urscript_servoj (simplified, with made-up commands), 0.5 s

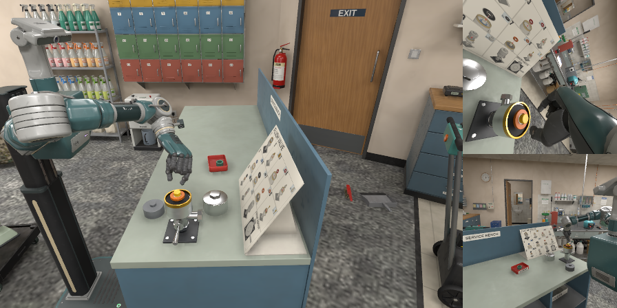R joints 122 42 -120 111 70 -99 84, 526 -233 210, -18 -38 -91, 87 -49 3, 19, tips 15 23 124, 15 71 125, 7 43 74, -10 41 66, -22 39 60. Torso joints 693. Base. Camera 699 -909 648, 0 89 -46, 100 0 -1
servoj([2.1264, 0.7304, -2.0881, 1.9368, 1.2277, -1.7200, 1.4689])
rq_move(205)
set_thumb([0.015, 0.023, 0.124])
set_index([0.015, 0.071, 0.125])
set_middle([0.007, 0.043, 0.074])
set_ring([-0.010, 0.041, 0.066])
set_little([-0.022, 0.039, 0.060])
set_torso([0.693])
set_base([0.000, 0.000, 0.0000])

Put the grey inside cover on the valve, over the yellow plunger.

servoj([2.1297, 0.7391, -2.0820, 1.9386, 1.2294, -1.7136, 1.4689])
rq_move(118)
set_thumb([0.013, -0.003, 0.125])
set_index([0.015, 0.097, 0.123])
set_middle([0.005, 0.055, 0.099])
set_ring([-0.010, 0.042, 0.081])
set_little([-0.021, 0.038, 0.066])
set_base([0.000, 0.000, 0.0001])
